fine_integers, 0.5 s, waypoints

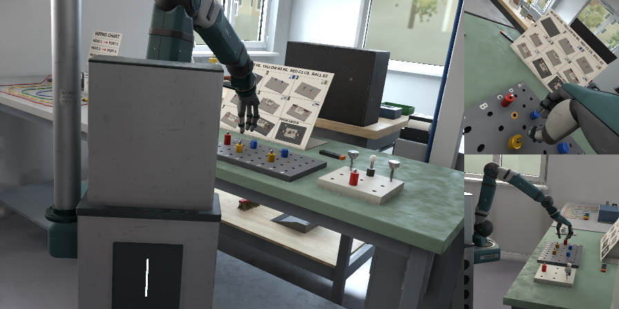R 471 -248 943, 1 0 -100, 84 -55 1, 30, tips 15 25 125, 21 69 125, 4 69 125. Base. Camera -976 -55 1272, 96 -10 -28, -8 -99 9
47120,-24790,94316,27573,14929,104,2960,1520,2453,12475,2078,6930,12546,401,6895,12528,0,0,0

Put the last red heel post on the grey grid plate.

32483,-37995,94643,30037,8961,24,2891,1510,2504,12475,2069,6899,12547,397,6858,12531,33,0,-2
